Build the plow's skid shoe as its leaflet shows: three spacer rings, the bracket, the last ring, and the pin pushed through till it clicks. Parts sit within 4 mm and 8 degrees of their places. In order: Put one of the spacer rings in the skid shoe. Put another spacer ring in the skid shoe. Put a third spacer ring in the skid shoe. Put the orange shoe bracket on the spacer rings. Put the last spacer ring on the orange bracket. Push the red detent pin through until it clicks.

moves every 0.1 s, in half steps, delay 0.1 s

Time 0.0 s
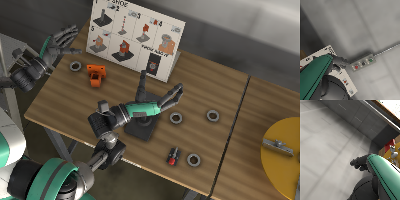C562 R519712379543489590590493457096t515488623i521606624m504606625r487607622l472604602e478805358 L448730429595489528526488404096t515512623i521394624m504394625r487393622l472396602e353792412

hold
B499497494
B498490480
B496482462
B493475448
B492471440
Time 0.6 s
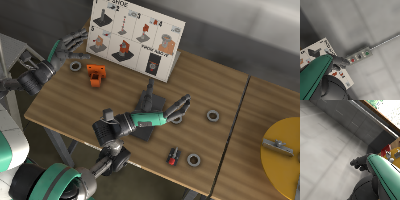C562 R527712367549489586586493450096t515488623i521606624m504606625r487607622l472604602e484805351 L460730422597488520519488403096t515512623i521394624m504394625r487393622l472396602e361792412

B492471440
R497498498 B493475448
B495483464
B498492483
hold
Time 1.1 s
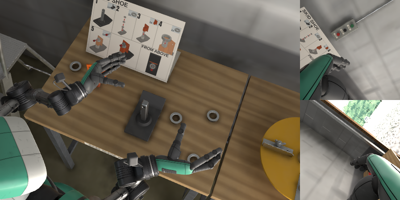C562 R546713332563489577576493436096t515488623i521606624m504606625r487607622l472604602e499805324 L489730399599489504502488401096t515512623i521394624m504394625r487393622l472396602e391792407

hold
hold
hold
hold
hold
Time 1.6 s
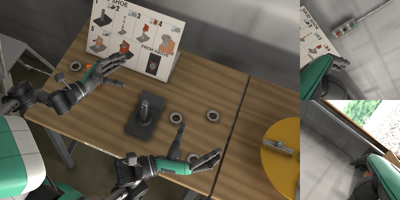C562 R545712333564489576576493436096t515488623i521606624m504606625r487607622l472604602e500805323 L489730399599489503502488401096t515512623i521394624m504394625r487393622l472396602e392792406

hold
hold
Ri499500500m500493500r500499500
Ri497500500m500467494r500480501l501492504
Ri495500500m501445473r501448487l503463506
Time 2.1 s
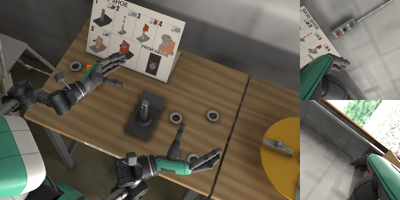C562 R545712333563489577576493436096t515488623i521606624m504601625r487605622l472604602e500805323 L489730399599489503502488401096t515512623i521394624m504394625r487393622l472396602e392792406

Ri495500500m502450457r502438457l507439486
Rm502473461r502459447l506447460
Rr502487462l504474456
Rm501497492r501499488l500497474
Rm500499495r500500498l500500492
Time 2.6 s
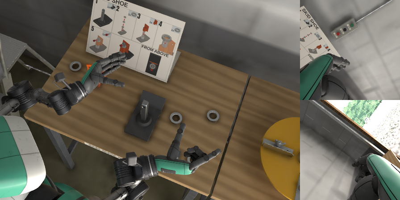C562 R545712333563489577576493436072t515488623i515605624m506544579r490540570l479538567e500805323 L489730399599489503502488401096t515512623i521394624m504394625r487393622l472396602e392792406

Rm500500496r500500497l501500495
R500500500t500502501i500494502
R505516510498498503500t500507502i500490502l500501497e507514478
R515538524494494506500t500512501e506528461
R526560538489490510500t500512501i500495500e490542460
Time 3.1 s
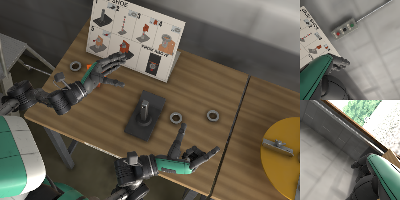C562 R546714334563491577577493436064t515492624i515597626m506543574r490540566l479539560e500806322 L489730400599489503502488401096t515512623i521394624m504394625r487393622l472396602e392792406

R533576545487486513500i500497500e481548459
R534584551485486512500t500501500i500499500e481548452
R535586553485486512500t500505501i500487501m500500498r500500498l500500499e481544452
R535586553482486512500t500498499i500498500m500501500r500500499l501500500e478536464
R535584553482486512500m500500501r500500501e475530472
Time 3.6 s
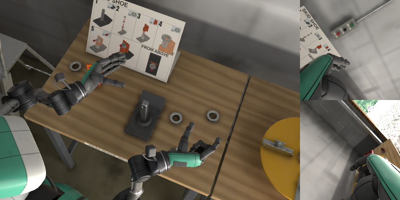C562 R554735347554507584584494447047t515503626i515587626m506544573r490540565l478539559e496818310 L489730399599489503502488401096t515512623i521394624m504394625r487393622l472396602e392792406

R535586553482486512500m500500501r500500501l500500501e477526476
R535584553484486511500i500500499e481522478
R535586553484486511500t500514501i501484500m500500498r500500498l500500498e484518480
R535586553482486510500t500502500i500499500m500499500r499500500l501500500
R535584553482486510500i500505500m500500501r500500501
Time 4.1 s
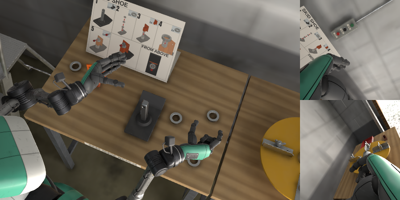C562 R563759362541525588591496459042t515506625i516583626m506544573r490540565l479539559e491824304 L489730399599489503502488401096t515512623i521394624m504394625r487393622l472396602e392792406

R535584553482486510500m500500501r500500501l500500501
R535584553483486508500
R535586553481486507500
R535586553481486507500e514494493
R536584554481486507500
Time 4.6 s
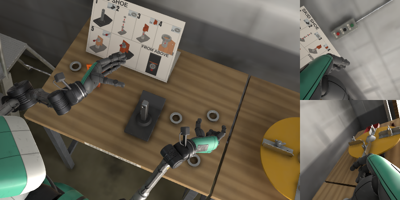C562 R572782376527542587596497472050t515502625i515591626m506543574r490540566l479539560e490825301 L489730399599489503502488401096t515512623i521394624m504394625r487393622l472396602e392792406

R536584554481486507500
R536582554481486504500
R535582553481486504500
R535582553481486504500
R535584556481486504500
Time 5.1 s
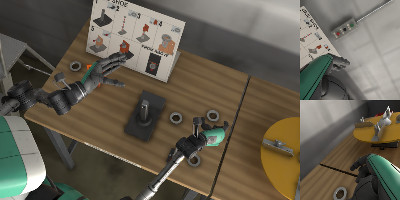C562 R581805390513558581599499485050t515502625i515591626m506543574r490540566l479539560e495821303 L489730399599489503502488401096t515512623i521394624m504394625r487393622l472396602e392792406

R534584555480488501500
R525574550483490501500
R514560540487492501500
R506534523
R502512508
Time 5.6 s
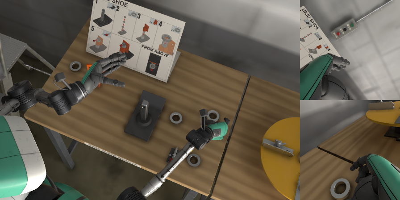C562 R587825402503569572600500495050t515502625i515591626m506543574r490540566l479539560e501814310 L489730400599489503502488401096t515512623i521394624m504394625r487393622l472396602e392792406

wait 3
R500498500
hold
R501496498
hold
hold
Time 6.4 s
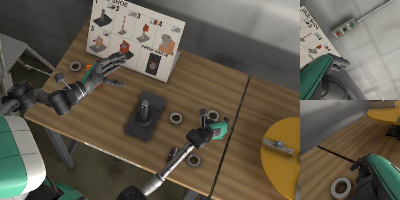C562 R587825403504569572600500495050t515502625i515591626m506543574r490540566l479539560e501813311 L489730399599489503502488401096t515512623i521394624m504394625r487393622l472396602e392792406

hold
R497512515t500504500i500496500
R496526528t500510500i500491500
R497530531498500499500t500511500i500489500
R498526522t500511500i500489500
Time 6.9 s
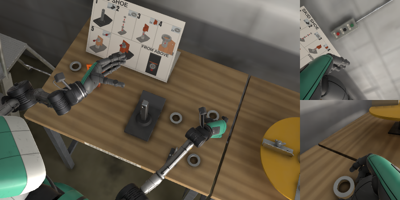C562 R587828406504569572600500495041t515508625i515585626m506543574r490540566l479539560e500812313 L489730399599489503502488401096t515512623i521394624m504394625r487393622l472396602e392792406

R500520512t500510500i500490500
R500512504t500506499i500493499m500500499r500500499l500500499
R499506502t501519496i502480496m500500497r500500497l500500497
Rt502533492i503468491l501500497
Rt502535491i504466490m500500497r500500497
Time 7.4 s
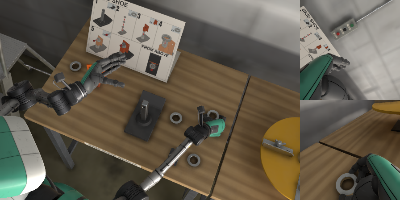C562 R587832409504570572600499495030t516515624i515578625m506544572r490540564l478539558e500811315 L489730399599489503502488401096t515512623i521394624m504394625r487393622l472396602e392792406

Rt503537489i505463488m500500497r500500497l501501498
Rt502538489m500500497r500500497l501500498
Rt502537489m500500497r500500497l500500498
Ri498463487m500500497r500500497l500500498
hold
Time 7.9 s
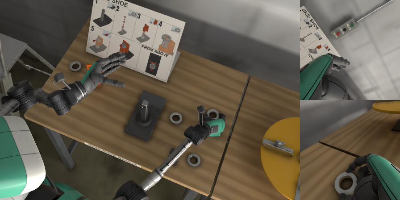C562 R586832409504569572600500495029t516516624i523577626m506544568r490540560l479540554e500811315 L489730399599489503502488401096t515512623i521394624m504394625r487393622l472396602e392792406

R500502500t504537488m500500497r500501498l500501498 L500498500
R500492500t503536489i505464489m500500497r500501498l500501498e500488500 L499488497e498490499
R500474500t503533491i506468491e495470504 L498472496e496472495
R501454498502500501500t501530492i505470492m500501498r499501499l500501499e490450508 L498454496501500498500e493456493
R499438497t501528493i504472493l500501499e488442511 L496446495e492448490
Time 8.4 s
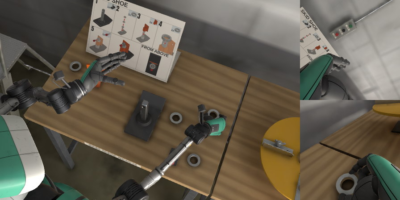C562 R587828409504570572600500495029t516516624i515577625m506544564r490541557l478541552e500809315 L489726399599489503502488401096t515512623i521394624m504394625r487393622l472396602e392790406

R498444496t501527493i502473493r500501499e490440508 L497448498e491448492
R498450499t501527494r500502499e491442506 L498454499e491452492
R499460502i504473494e492444505 L501460503e491456492
R500458500e495444504 L502462501e491456492
R501460498e495444504 L500460500e490454493
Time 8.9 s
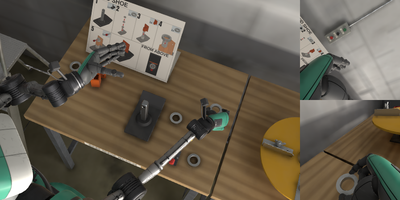C562 R586815409504569572600500495030t516515624i514577625m506545563r490543556l478542551e497794318 L488713399599488503502488401096t515512623i521394624m504394625r487393622l472396602e390777404

R500460500t501529493i504472493e495444504 L500460500e490456493
R498466499t501531492i504471492e495446504 L499464502e490458493
R498472499498500499500t502532492i505469492e495444504 L501472503499500502500e487462494
Re495456504 L501486503e487474494
R500498500t502533491i504468491
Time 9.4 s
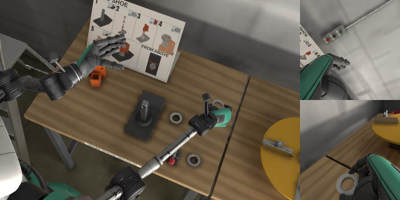C562 R586806409504570572600500495030t515515624i516577625m506545563r490543556l478542551e496779318 L489704399599489503502488401096t515512623i521394624m504394625r487393622l472396602e387765402

Rt503535490i503467490
hold
hold
Rt503534491
Lm500503500
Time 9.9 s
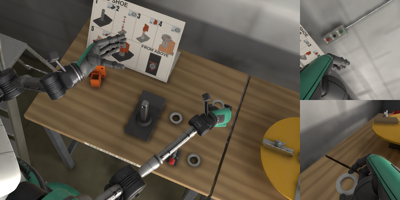C562 R587807409504570572600500495030t514516624i517577625m506545563r490543556l478542551e496776319 L489705400599489503502488401096t515512623i521394624m504394625r487393622l472396602e386764402

L498498499i498500500m500520498r500513502l500503502
Li496500500m500547483r501546492l502524507
Li495500500m502555459r502561468l506556494
Rt505534490 Lm502538454r502548450l507560465
Li498500500m502515468r502521459l504537454
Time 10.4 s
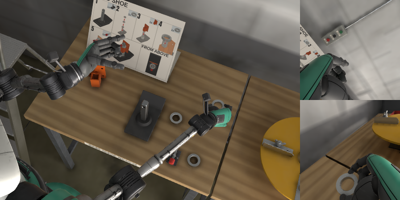C562 R587807409504570572600500495030t514516624i517577625m506545563r490543556l478542551e496776319 L489705400599489503502488401075t515512623i517395624m505450596r488450602l476440605e386764402

Ll501508468
Ll500499486
Lt500499500i500501500m500500499r500499494l501499494
R485492493t504532492i502468491 L490512508501500503500t500494501i500507501
R465484487e483544475 L477532521502500508500t500491501i500509501
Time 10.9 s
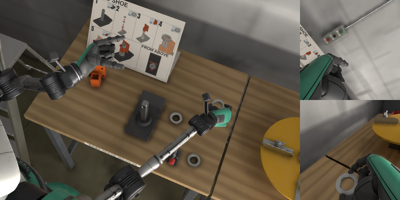C562 R586807409504570572600500495030t515516624i517577625m506545563r490543556l478542551e496776319 L489705400599489503502488401070t515511623i515396624m506457575r490460568l479461560e386764402

R441476481t503531492i502470492e480562454 L461556534501500513500t500492501i500509501
R421466475t502529493i503472493e485564435 L452570545502498516500t500494500i500507500
R406460473t502527494i503474494e479560437 L447580549501498517500t500496500i500502500
R403458473t502526494i504475494e470550450 L447580549501500520500t500488501i500512501m500500499r500500498l500500499
R406460473501498503500t501525494e473540457 L449582550501500520500t499498500i499501500m500499500r500500499l500500501
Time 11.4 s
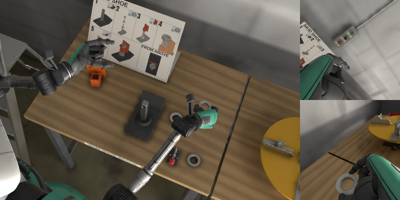C562 R569799403505570572600499494030t517515624i514577625m506545563r490543556l478542551e490791307 L478722410600501504504489401053t515500624i516408625m506457574r490460566l479461559e370770404

R407460471t501527494e483532453 L449580550501498520500m500499500l500500501
R407462471t501530492i503471492e481528459 L449582550501498520500m500500501r500500501
R407460471t502534491i503467490e474524471 L450580548502500518500t500501500i500498500
R407462471e469522478 L449582550501500517500
R405464470t502533491i505468491e480518473 L448582552500498519500
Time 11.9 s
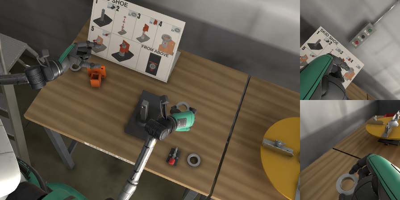C562 R545789395504569572600500494030t516516624i513577625m506545563r490543556l478542551e484799297 L465744423598518505506492400051t515498624i515409625m506456575r490460566l479461560e346772402

R404472471t501531492i505470492e487516468 L448582552501498520500m500500499
R404478469t501530492i505471492e487514468 L449580550501498520500
R404492469e475518469 L450582548501500520500
R404504469e463520469 L450582551500500519500
R419508486t502531492i503470492e467516481 L450582551500498519500
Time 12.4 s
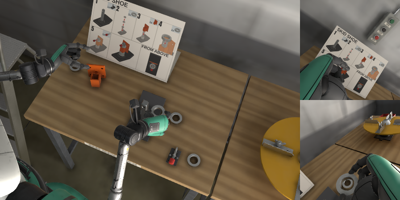C562 R520784387504569572600500494030t515516624i515577625m506545563r490543556l478542551e478804289 L452767437594535506508495400051t515498624i515408625m506456574r490460566l479461560e328768398

R442508505e489504495 L449580550500498519500
R468506513e503498502 L449582550501498520500
Re506498502 L450582551501498520500
R499500502t502529493i505471493 L451582550500498519500
L451582550500498519500
